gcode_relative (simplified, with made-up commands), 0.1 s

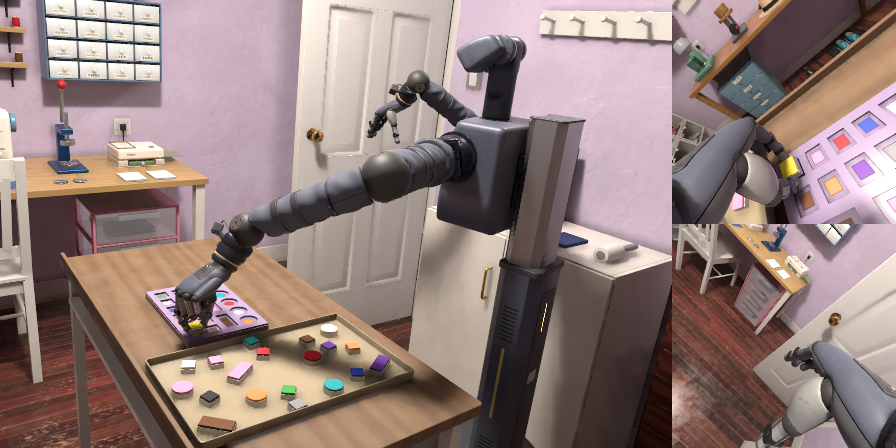R 541 -184 313, 0 0 -100, 100 0 0, 96, tips 15 -12 123, 21 106 124, 4 106 125, -13 107 122, -28 104 102. L 257 762 38, 0 0 -100, -21 -98 0, 11, tips 15 -28 124, 15 -64 126, 6 -45 63, -10 -43 56, -22 -42 51. Camera -648 1389 616, 63 -72 -30, -73 -67 8

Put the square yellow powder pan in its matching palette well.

T2 G91 G1 X0.0 Y0.3 Z-2.4 A0.0 B0.0 C0.0 S0.0
